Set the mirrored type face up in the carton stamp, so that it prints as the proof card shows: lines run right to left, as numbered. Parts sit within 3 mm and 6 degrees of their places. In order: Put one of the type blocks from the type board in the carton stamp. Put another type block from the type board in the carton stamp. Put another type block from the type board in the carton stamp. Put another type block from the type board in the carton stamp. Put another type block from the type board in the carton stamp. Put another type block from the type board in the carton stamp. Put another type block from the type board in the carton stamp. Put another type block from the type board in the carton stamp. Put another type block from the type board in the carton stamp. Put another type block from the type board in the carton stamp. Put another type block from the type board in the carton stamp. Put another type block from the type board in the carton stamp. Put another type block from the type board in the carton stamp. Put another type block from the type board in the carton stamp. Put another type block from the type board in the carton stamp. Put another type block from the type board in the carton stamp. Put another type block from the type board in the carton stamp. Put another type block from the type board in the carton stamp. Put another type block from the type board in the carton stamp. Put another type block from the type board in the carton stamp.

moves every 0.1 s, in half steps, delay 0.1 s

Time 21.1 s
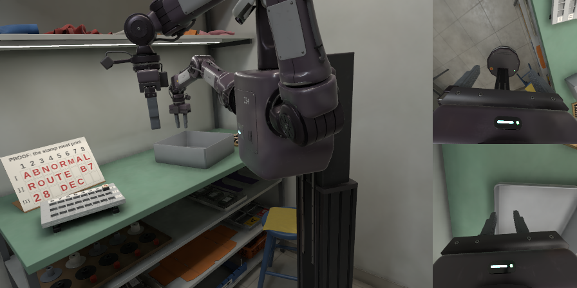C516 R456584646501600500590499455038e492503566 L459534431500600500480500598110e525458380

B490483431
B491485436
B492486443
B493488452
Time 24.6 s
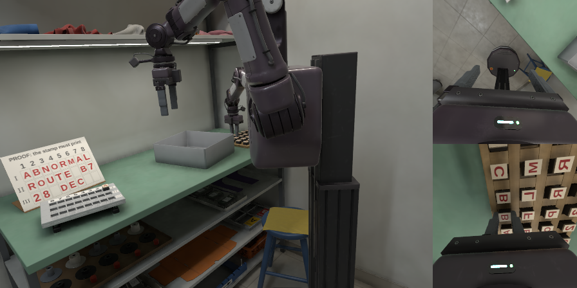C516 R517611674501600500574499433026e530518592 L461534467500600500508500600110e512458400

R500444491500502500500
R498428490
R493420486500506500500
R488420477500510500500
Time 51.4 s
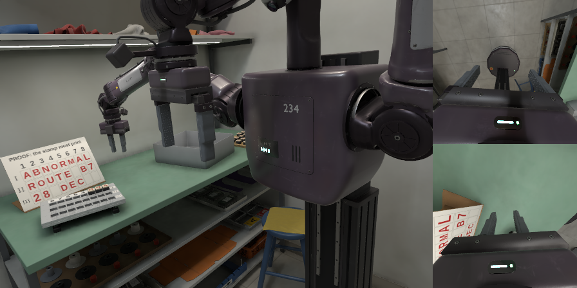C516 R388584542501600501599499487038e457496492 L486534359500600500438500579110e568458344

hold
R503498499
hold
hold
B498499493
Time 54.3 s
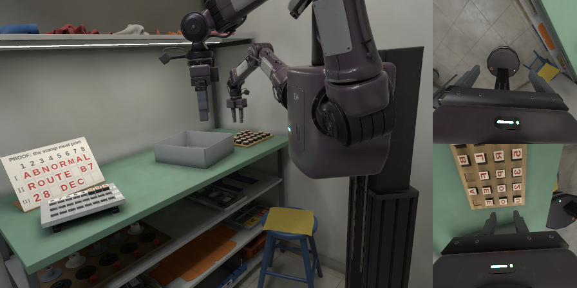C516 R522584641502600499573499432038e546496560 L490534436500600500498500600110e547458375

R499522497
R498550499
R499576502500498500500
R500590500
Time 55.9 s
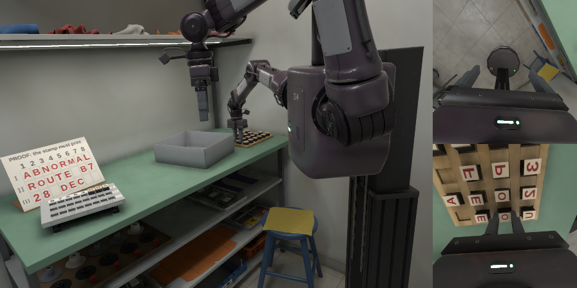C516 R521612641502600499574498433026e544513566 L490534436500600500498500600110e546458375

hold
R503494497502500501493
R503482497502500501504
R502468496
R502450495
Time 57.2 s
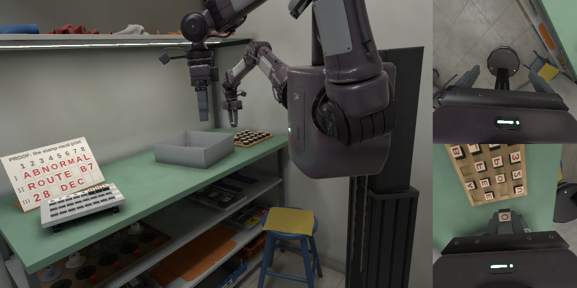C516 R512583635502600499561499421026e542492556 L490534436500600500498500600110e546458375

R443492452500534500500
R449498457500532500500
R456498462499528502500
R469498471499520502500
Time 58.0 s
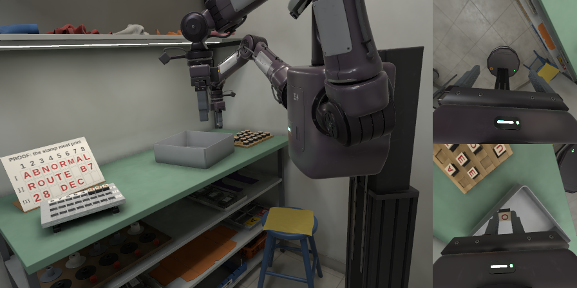C516 R496582622501600499532498405026e538489553 L490534436500600500498500600110e547458375

hold
hold
R503496497 B502501507
B506503518
B510504531
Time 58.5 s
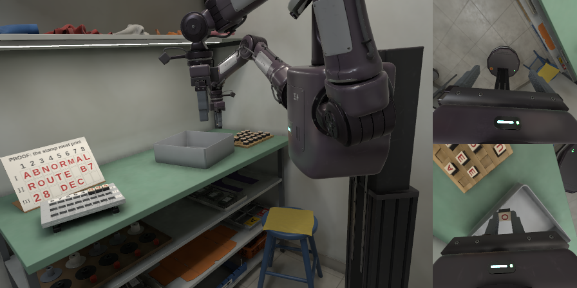C516 R493582620501600499533498406026e535489551 L490534435500600500497500600110e547458373

B513506542
B516508552
B519509560
B521510567
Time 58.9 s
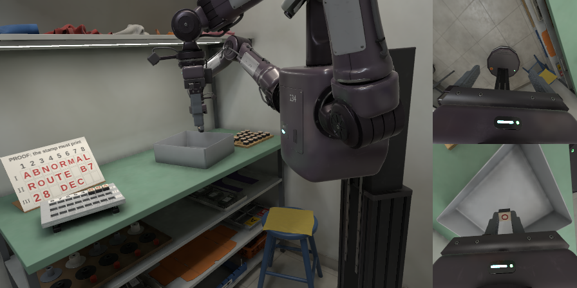C516 R462582602502600499546498411026e511489538 L485534418500600500483500598110e551458365

B522511572
B523512574
B523512573
B522511571
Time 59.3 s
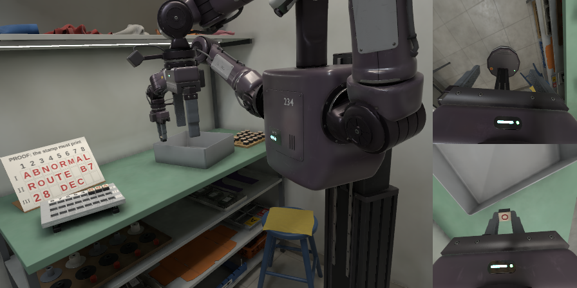C516 R419582565502600499565498424026e481489513 L482534391500600500461500592110e559458353

B520510567
B519509561
B516508552
B513506542
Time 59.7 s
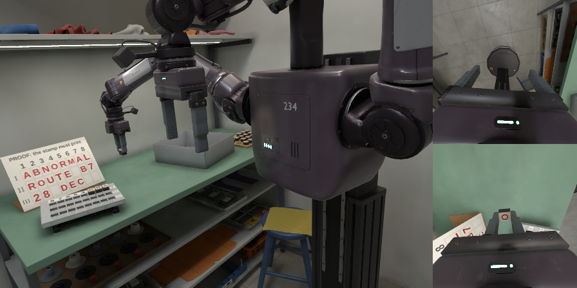C516 R388582525502600500579498438026e460489488 L486534366500600500443500582110e568458346

B509505531
B506503519
hold
hold
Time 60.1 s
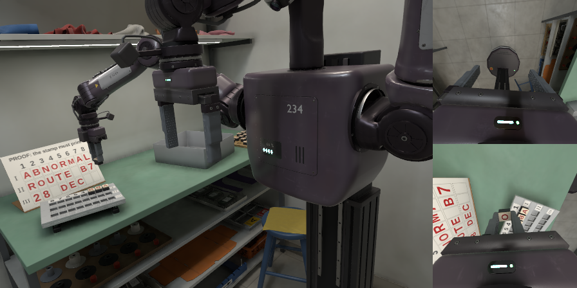C516 R379582506502600500584499445026e455489478 L489534356500600500437500577110e571458343

hold
hold
hold
hold
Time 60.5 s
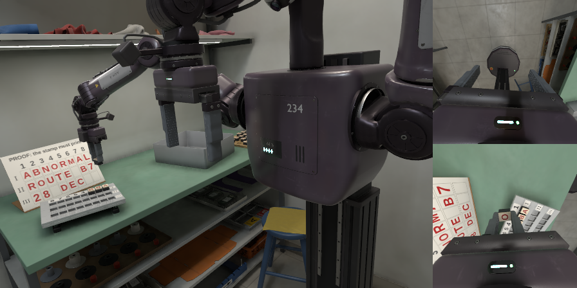C516 R379582507502600500583498445026e455489479 L488534357500600500437500578110e571458344

hold
hold
R503498499
R500498485500508500500
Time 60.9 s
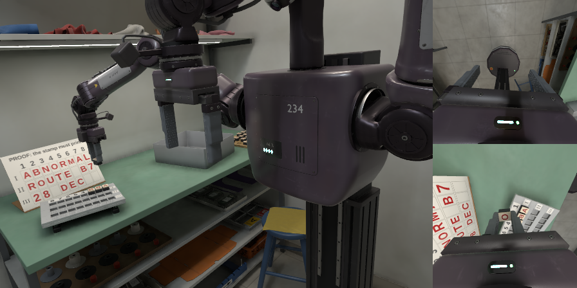C516 R379582507502600500584498445026e455489479 L488534357500600500437500578110e571458344

R496498465500516500500
R491500443500526500500
R487504428500534500500
R484516424500536500500
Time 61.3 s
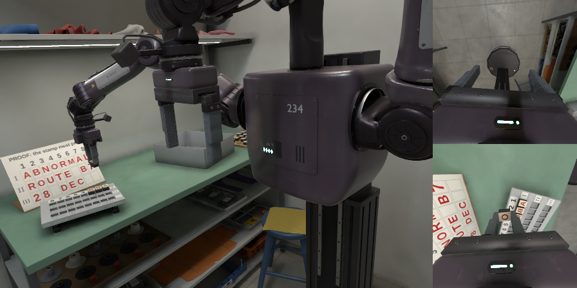C516 R377582497502600500574498433026e453489476 L488534357500600500437500578110e571458344

R485528427500534500500
R488544444499526502500
R493552462499518502500
R498542479499510502500
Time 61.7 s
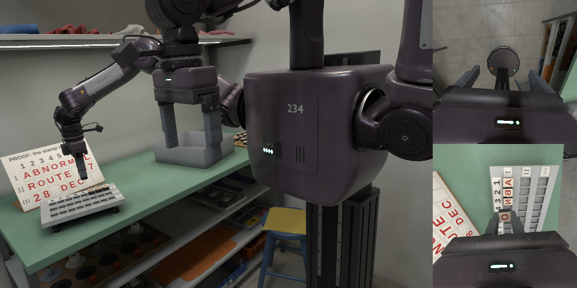C516 R373591483502600499557499418026e449494473 L488534357500600500437500578110e571458344

R502526492499504502500
R503512497
R503500499500500500500
R503496499
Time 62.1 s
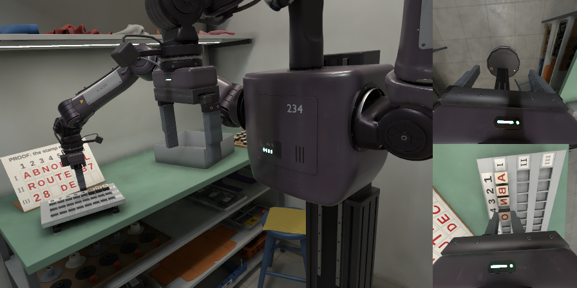C516 R373596481501600499554498416026e448496473 L488534357500600500437500578110e571458344

hold
R504500502
R504512502
R504524502
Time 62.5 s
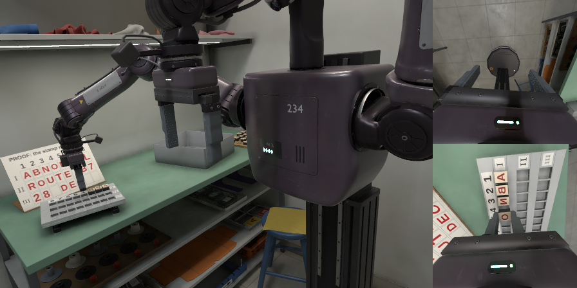C516 R372597481502600499554498416026e448497473 L488534357500600500437500578110e571458344

R502526501
R503522499
R505516498
R504510500500500500512
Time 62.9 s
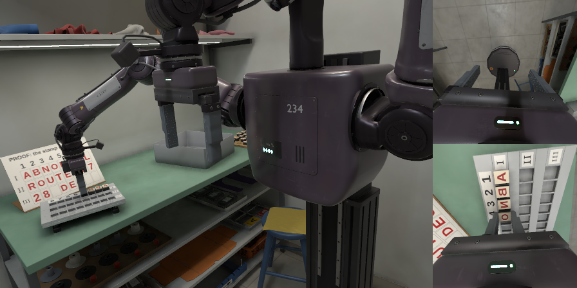C516 R372603482502600499554498416026e446499474 L488534357500600500437500578110e571458344

R504504500
hold
hold
hold
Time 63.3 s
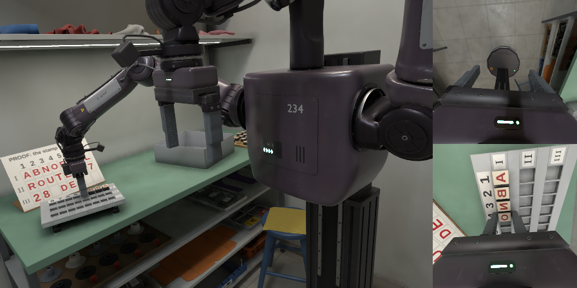C516 R373604482502600499554498416038e446500474 L488534357500600500437500578110e571458344

hold
hold
hold
R503484499
R504468502
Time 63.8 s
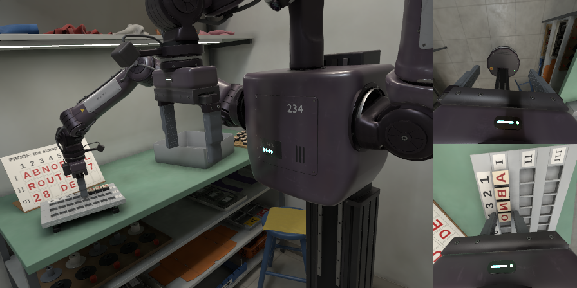C516 R372603481502600499554498416038e446499474 L488534357500600500437500578110e571458344

R506450507
R508440517
R512440536
R520450553
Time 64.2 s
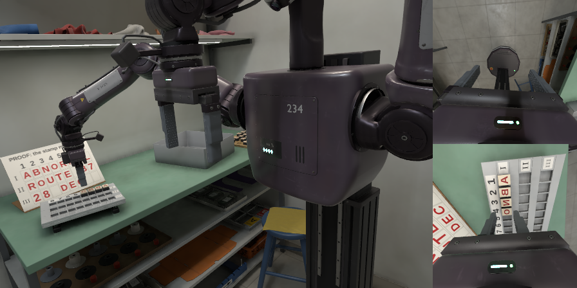C516 R374591486502600499554498416038e450493475 L488534357500600500437500578110e571458344

R521464565
R521476569500498500500
R521486574500484500500
R523490574500470500500
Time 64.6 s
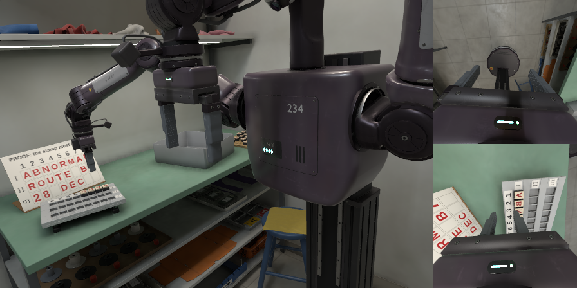C516 R378586501502600499558498419038e454491479 L488534357500600500437500578110e571458344

R524492573502464501500
R524496573502462501500
R525498575500462500500
R523498574500464500500
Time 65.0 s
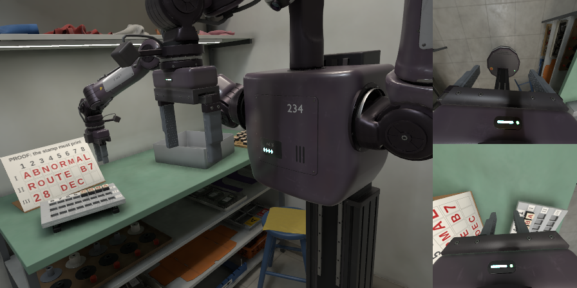C516 R382585518502600500579498439038e455492484 L488534357500600500437500578110e571458344

R524498573500464500500
R524498573500464500500
R524498573502464501500
R524498573502464501500
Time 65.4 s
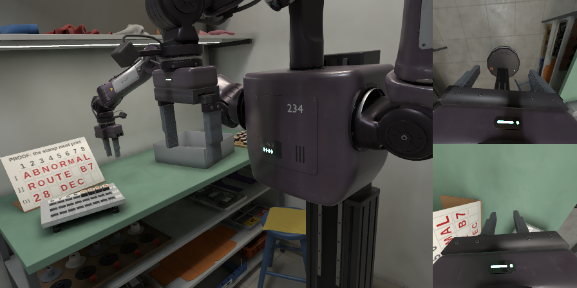C516 R387585535502600500593498463038e456495488 L488534357500600500437500578110e571458344

R522496567500464500500
R519498559500464500500
R514498542500464500500
R511498525500466500500
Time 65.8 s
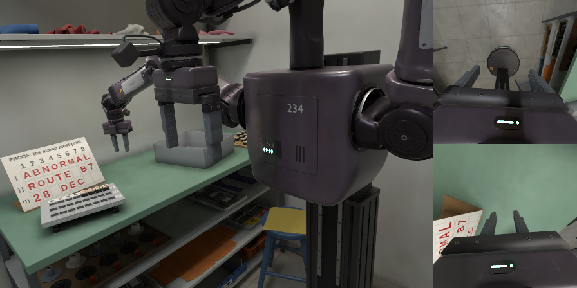C516 R390585548502600500600498491038e457501493 L488534357500600500437500578110e571458343

R506496511502478501500
R505498502
hold
hold
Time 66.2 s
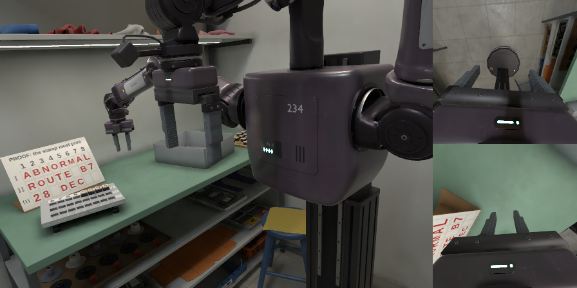C516 R391585549502600501600498501038e457502494 L488534357500600500437500578110e571458343

hold
B498498494
B495496483
B492493471
R505500504 B489490461
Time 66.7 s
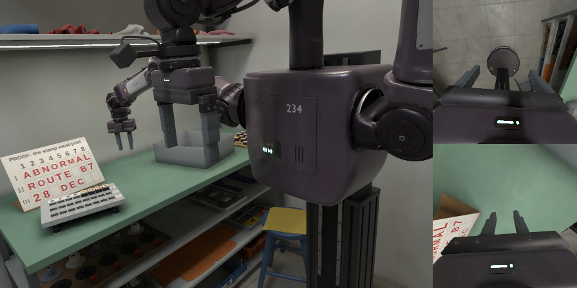C516 R395585556502600502600498497038e461502501 L487534361500600500440500580110e568458346

B486487451
B483485443
B481483436
B480482430
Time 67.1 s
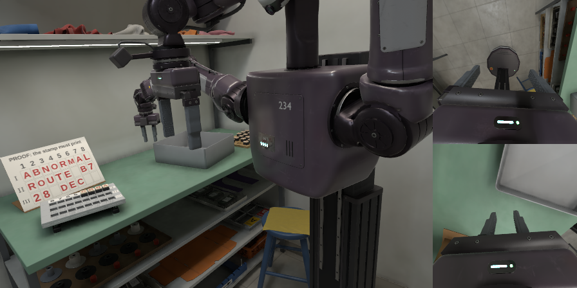C516 R421585590502600501598498481038e479502527 L480534383500600500453500588110e557458355

B479482426
B478482425
B478482426
B479482428
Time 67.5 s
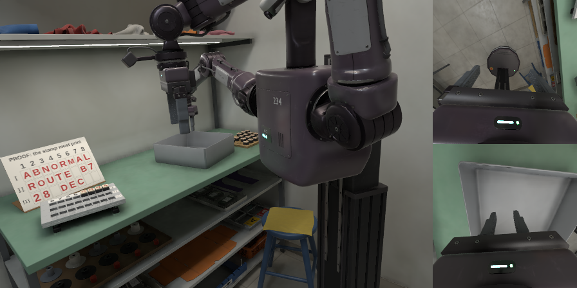C516 R468585630502600500591498459038e509501555 L477534414500600500475500597110e546458370

B480483431
B482484436
B484486445
B487488454
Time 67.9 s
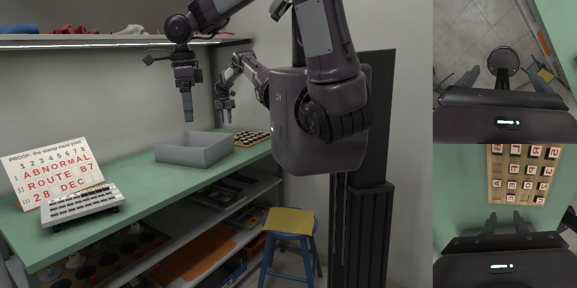C516 R516585656502600500581498441038e540501573 L481534443500600500495500600110e539458384

B490490463
R501496494500500500500 B493493473
B496496485
hold
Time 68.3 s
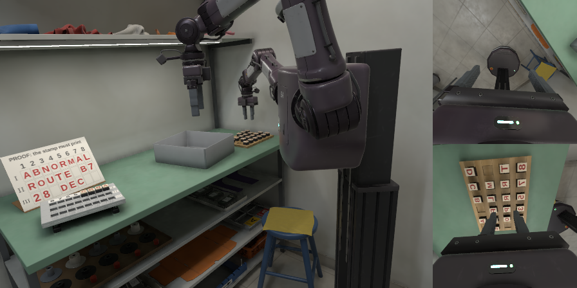C516 R542585665502600499574498433038e554501579 L485534457500600500506500600110e536458391

hold
R502520495 B500500500
R504548495
R505576498
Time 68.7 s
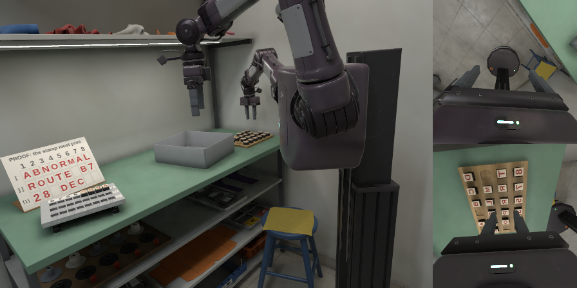C516 R543588664502600500574498433038e554504580 L484534456500600500506500600110e536458391

R504588500
R503580497
R500560496
R500538496
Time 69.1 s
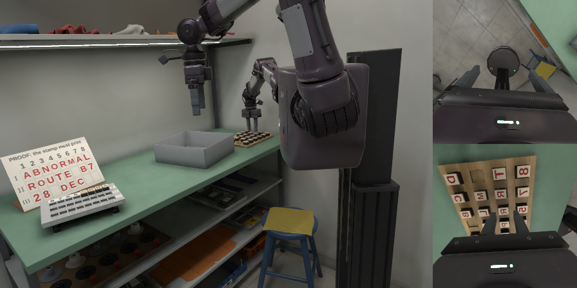C516 R543607665502600499574498433038e553514583 L485534457500600500506500600110e536458391

R502522496
R502510496
hold
hold
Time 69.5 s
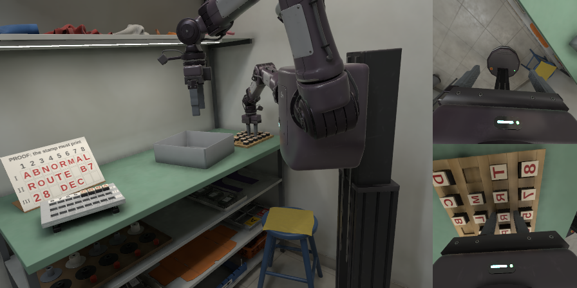C516 R543612665502600499574498433038e553517584 L485534457500600500506500600110e536458391

R502496495500500500482
hold
hold
hold
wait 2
